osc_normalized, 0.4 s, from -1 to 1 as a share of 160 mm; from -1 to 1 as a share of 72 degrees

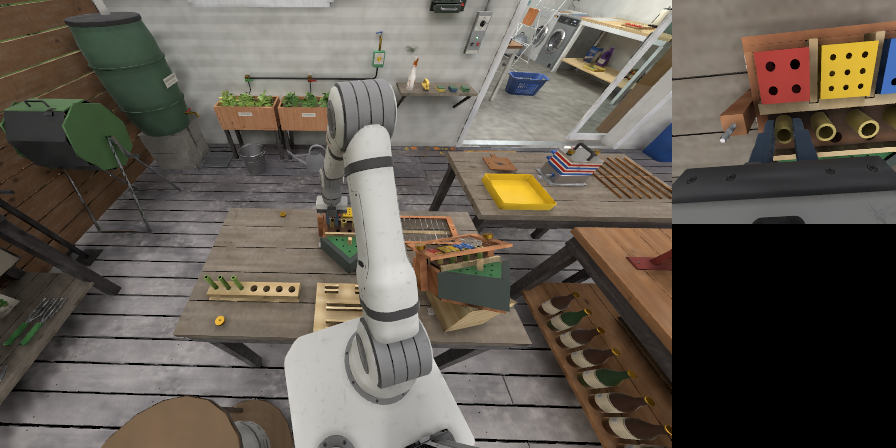R 562 -32 111, 0 0 -100, -32 -95 0, 21. Base. Head -17 50. Camera -2 127 789, 62 -19 -76, -29 -96 0

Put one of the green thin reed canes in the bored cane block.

[0.000, -0.001, 0.005, 0.000, 0.000, 0.000, 0.35, 0.000, 0.000, 0.000, 0.000, 0.000]
